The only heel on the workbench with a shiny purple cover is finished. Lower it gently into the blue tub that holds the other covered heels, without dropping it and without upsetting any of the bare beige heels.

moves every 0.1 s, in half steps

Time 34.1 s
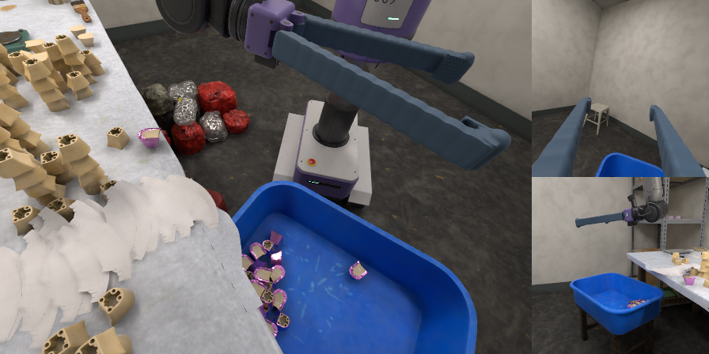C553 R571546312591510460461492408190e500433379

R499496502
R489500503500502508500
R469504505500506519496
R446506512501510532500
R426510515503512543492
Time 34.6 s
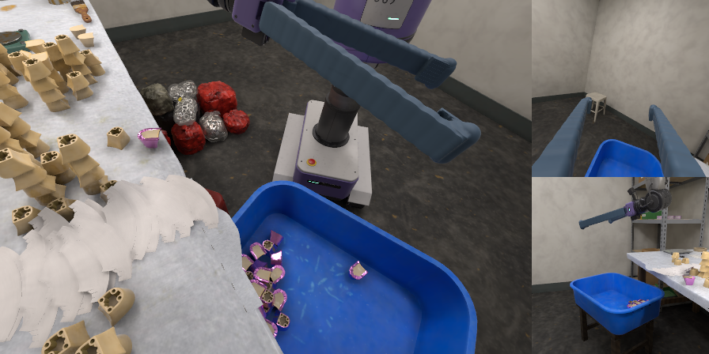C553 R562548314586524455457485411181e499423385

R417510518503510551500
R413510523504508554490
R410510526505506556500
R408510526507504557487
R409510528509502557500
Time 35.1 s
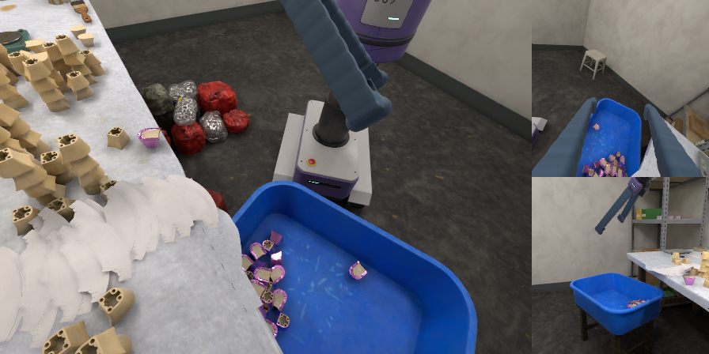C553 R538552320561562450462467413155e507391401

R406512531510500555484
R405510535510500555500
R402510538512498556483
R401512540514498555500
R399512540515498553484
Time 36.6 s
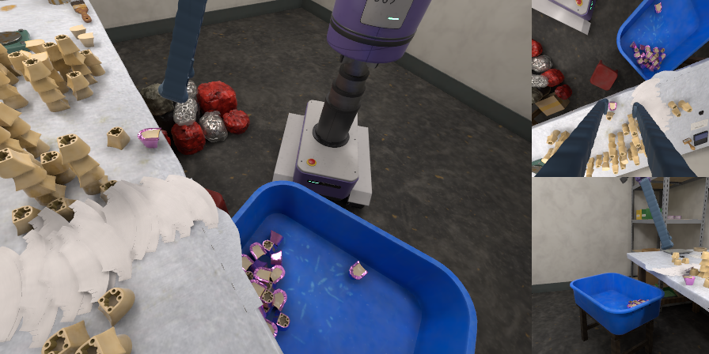C553 R459571353462591484511487401081e528372402

R428552523518498524500
R441552513515498519500
R458548506512498516500
R470538501507498511500
R484524499504500508500
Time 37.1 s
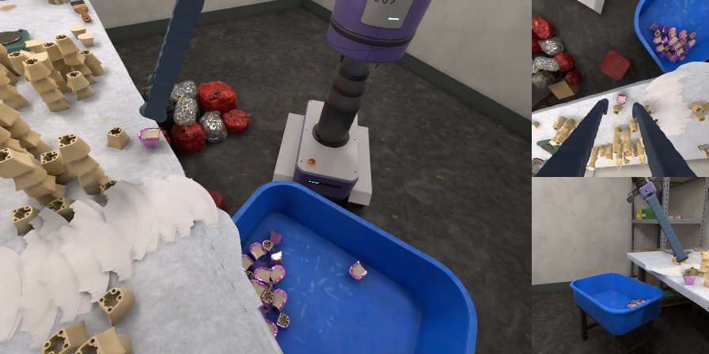C553 R446583356451587493514500401081e521387391

hold
R503500499
hold
hold
hold
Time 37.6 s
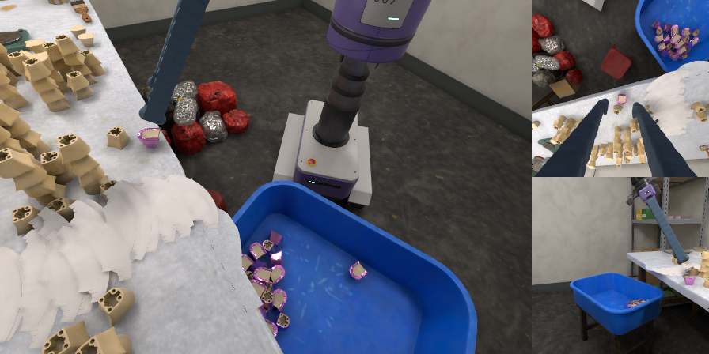C553 R446584356450586493514500401081e521389389

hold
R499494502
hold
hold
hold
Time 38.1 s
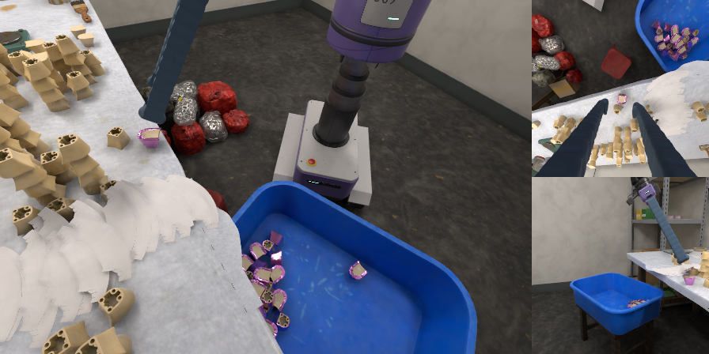C553 R446584356450586493514500401081e521389389

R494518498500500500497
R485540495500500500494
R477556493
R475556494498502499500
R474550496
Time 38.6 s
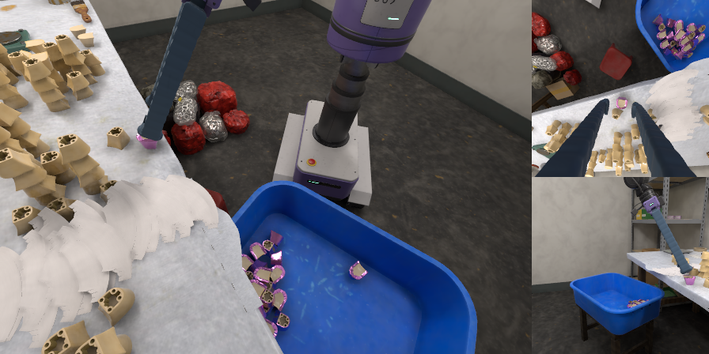C553 R441596355451587494512500401075e515399385

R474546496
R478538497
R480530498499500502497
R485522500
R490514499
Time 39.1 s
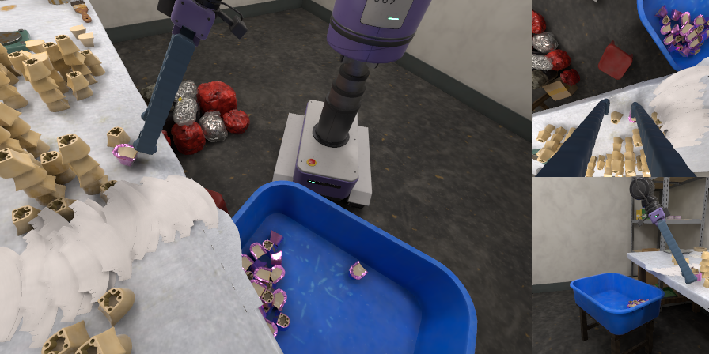C553 R436606354450587494512500401072e509410383

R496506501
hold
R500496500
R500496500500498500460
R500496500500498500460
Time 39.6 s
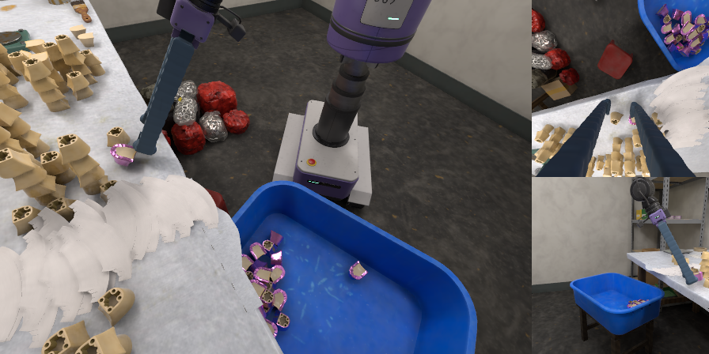C553 R435607354450586494513500401053e509411382

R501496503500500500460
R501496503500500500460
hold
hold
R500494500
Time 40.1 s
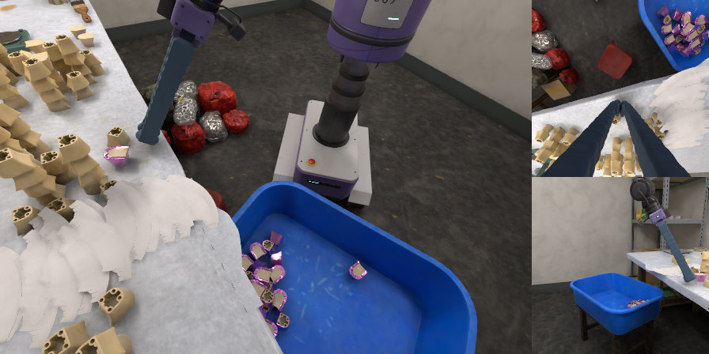C553 R435606354450586494513500401000e509411383

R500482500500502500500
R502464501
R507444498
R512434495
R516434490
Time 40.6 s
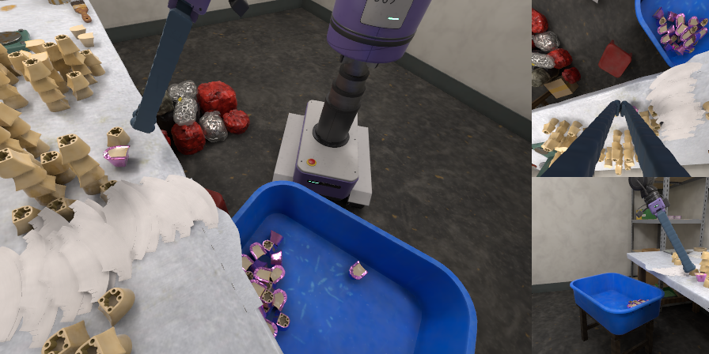C553 R437594353450586494512500401000e513402385

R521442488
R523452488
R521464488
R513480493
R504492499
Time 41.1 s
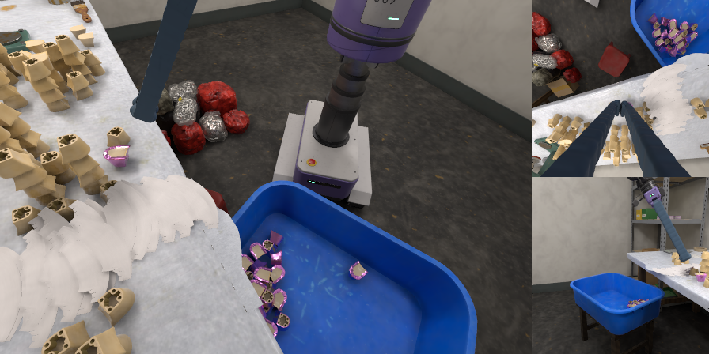C553 R442585350450586494512500401000e520393386

hold
hold
R493504487500496500522
R485512474499494502540
R482520469499494502540
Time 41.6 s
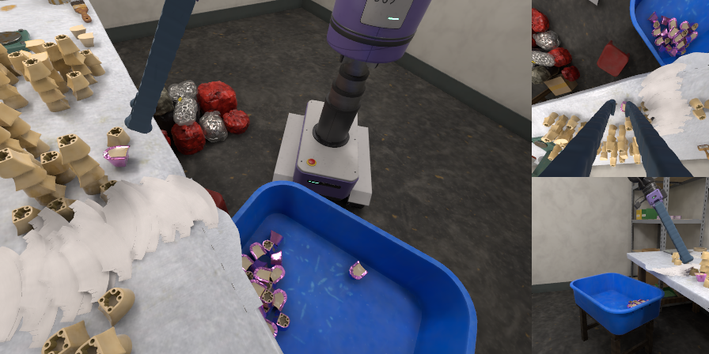C553 R439588346450586493515501401044e519395385

R484520470497494501527
R485516474497494501500
R489512482
R493504489499498502500
R499498497
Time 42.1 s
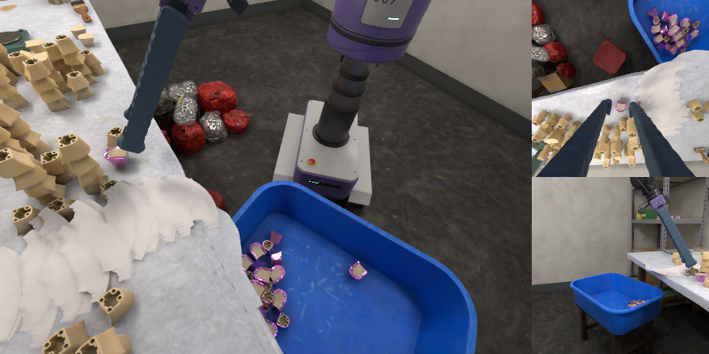C553 R436592341449586491518500402058e517401382

hold
hold
R489516496497504501500
R475536492497510501500
R469546490500510500500
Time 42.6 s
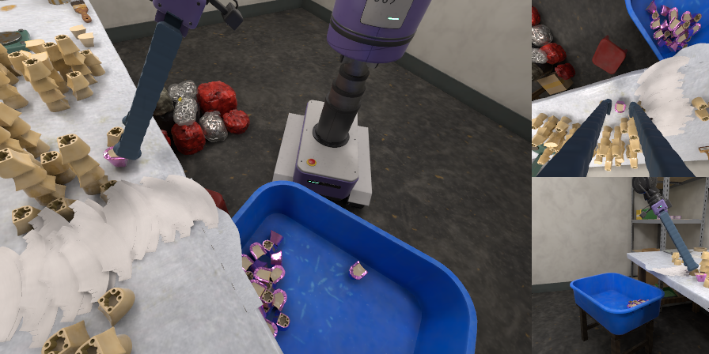C553 R433597340449586493514500401058e515405380

R473542492500508500500
R476534497
R478530497
R482522497
R490514499
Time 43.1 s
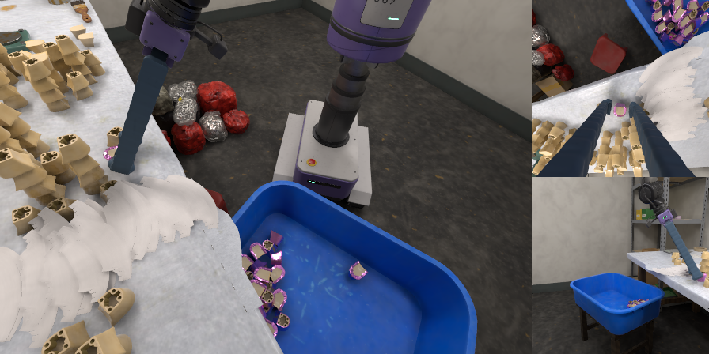C553 R427607338449586494511500401058e511416377

R494504500
R498500499
hold
R502496501500498500460
R501496503500498500460
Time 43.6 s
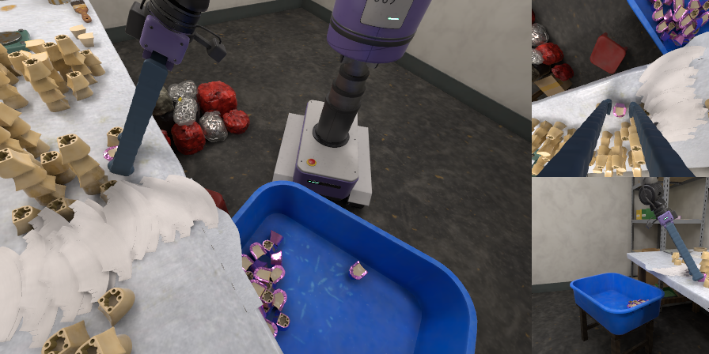C553 R427607338449586494512500401058e510417377

R499496502500500500460
hold
hold
R501496503500500500460
R502494501500500500490
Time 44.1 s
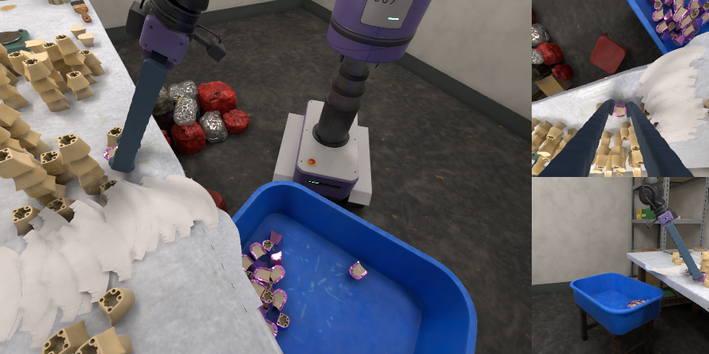C553 R427607338449586494512500401041e510417377

R506480502499500502490
R512462502499500502490
R520444504
R527436506501502498500
R534436506
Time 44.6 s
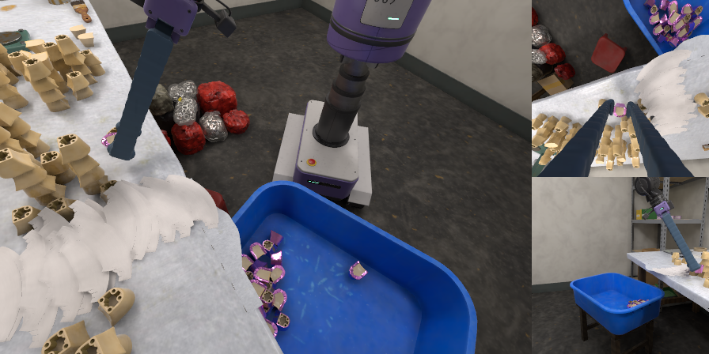C553 R432595339448585493511499401041e515408379

R536440507
R531452508
R525462506
R515480505
R506490502
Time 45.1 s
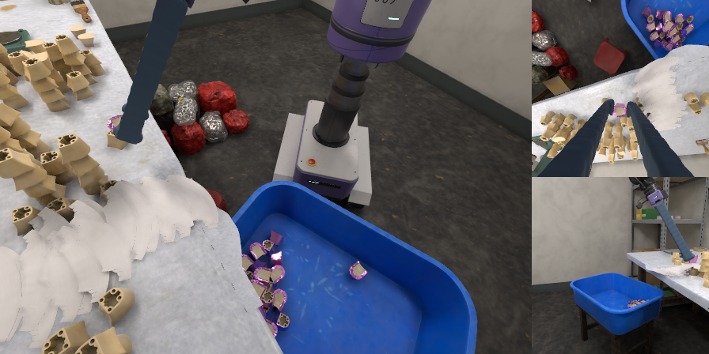C553 R438586340448585494511500401041e521397382

hold
R499498502500498500500
hold
hold
R529494488502494501500
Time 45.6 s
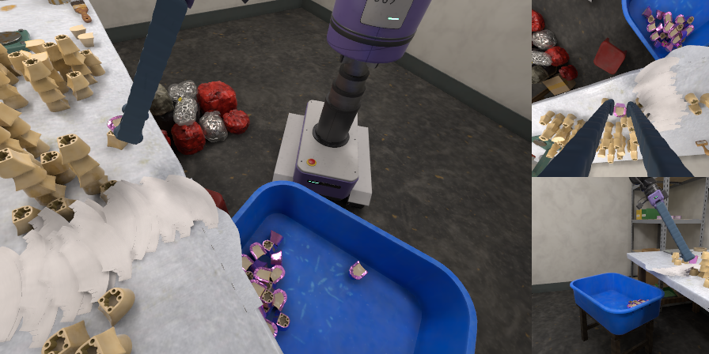C553 R439586339449586494512500401041e521397382

R560492477504488501500
R584496468505482504500
R595502463506478502500
R601506460506476502500
R602510461506476500500
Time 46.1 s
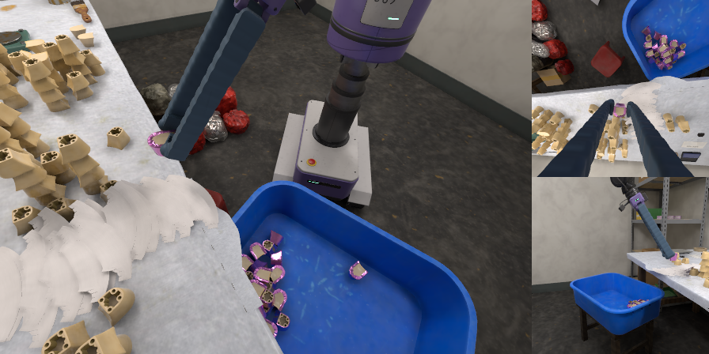C553 R463587330447584488531506405041e534395374

R601518460504476499500
R599524460504476499500
R599528460504476499500
R596534461503476499500
R595540463503476499500
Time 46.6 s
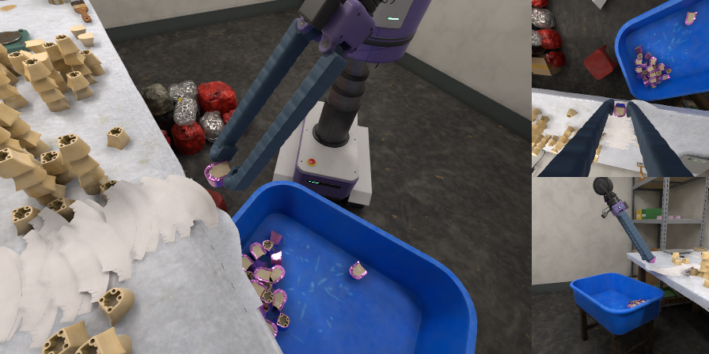C553 R489595319450584481550510414041e550399363

R594542462501474498500
R592546462501476496500
R589550463501476496500
R587556464501478496500
R584558466499478497500
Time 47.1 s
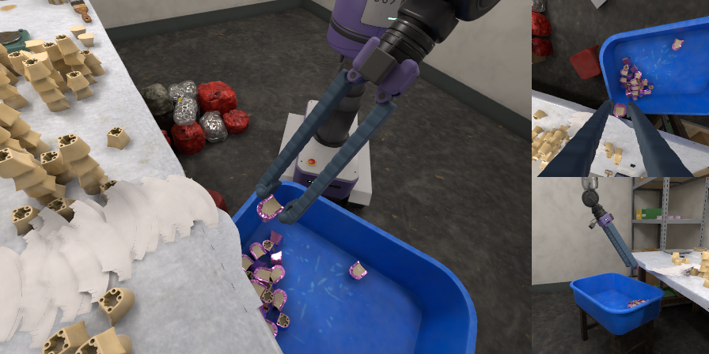C553 R513610309455585473567512427041e563410352

R580562466497478495500
R579566468497480495500
R575570469498480493500
R572574470498480493500
R568578471496482492500
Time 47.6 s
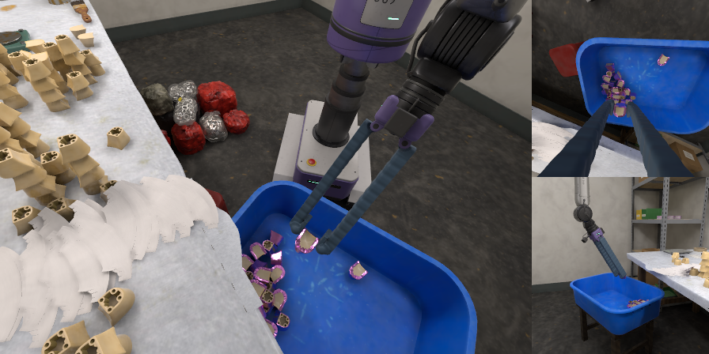C553 R534630300464587466579509440041e573428343

R565580472494484492500
R560582475494484492500
R555584479494486492500
R545578483494488492500
R534570485495490494500
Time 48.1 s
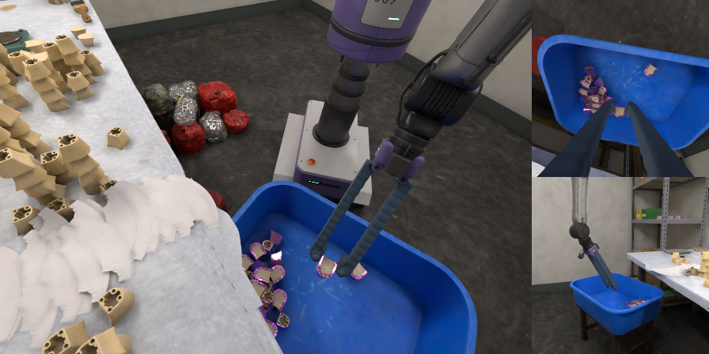C553 R549653294472587459586503449041e577450336

R523554488495492494500
R517538493495494494500
R509520499
hold
hold
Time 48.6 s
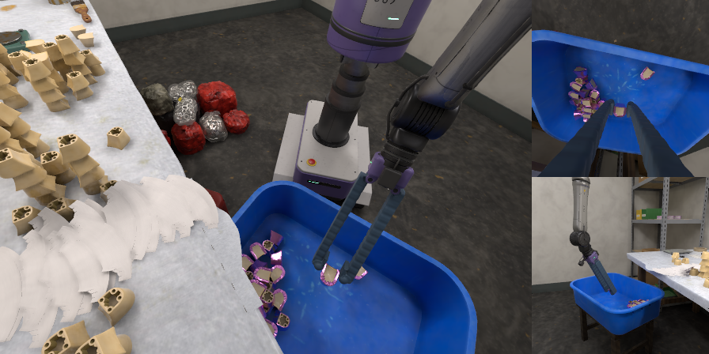C553 R552661293476587457588500452041e576460335

hold
hold
hold
R498522499
R497548497
R497562495
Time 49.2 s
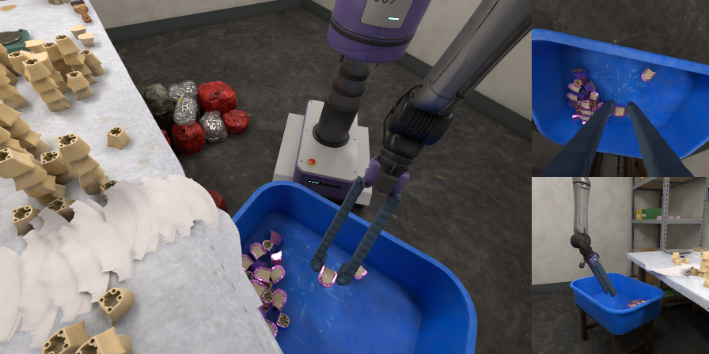C553 R551666292476587457588500452041e576465335

R499564496
R499562497
R499558497
R499548497
R500540500
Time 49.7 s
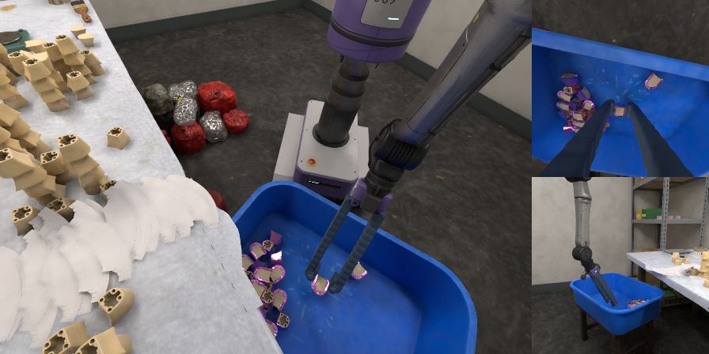C553 R551683291476587457588500452041e576482335

R499534502
R500526500
R500518500
R500512500
hold
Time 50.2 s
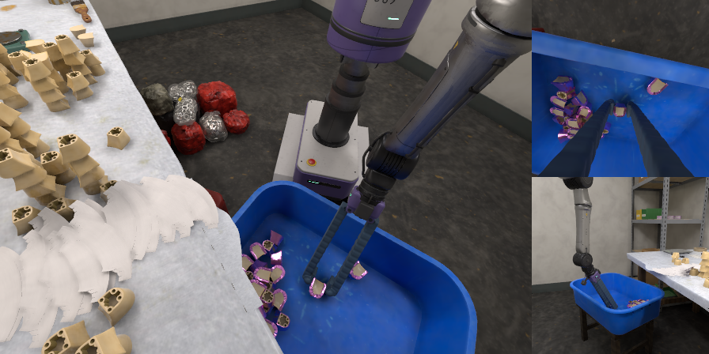C553 R551691291476587457588500452041e576490335

hold
hold
R499498502500500500533
hold
hold
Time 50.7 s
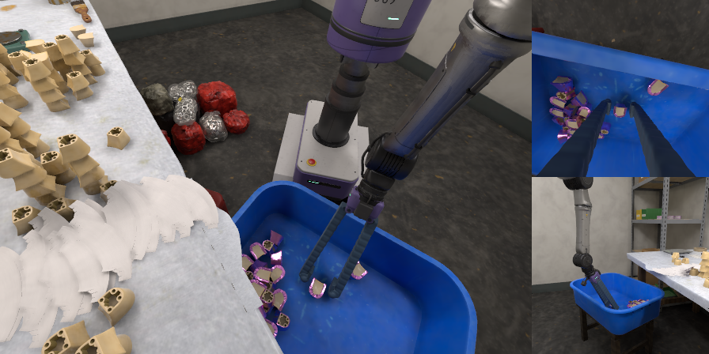C553 R551691291476587456588500452073e575491336

hold
R502492501
R505474506
R508450513503500499500
R511426518
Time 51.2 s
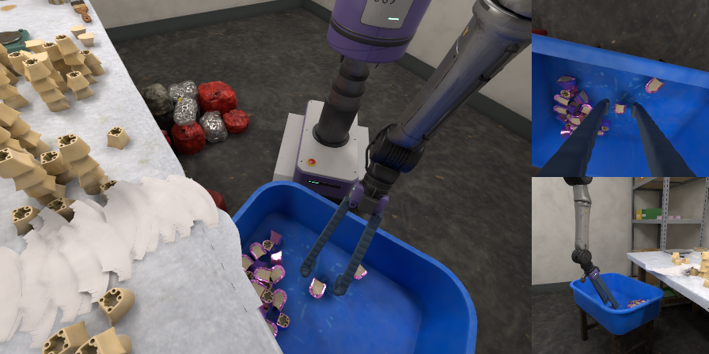C553 R552684293477587457588500452074e576485335

R512412523
R510404520502500501500
R509400518
R507398517
R506400514
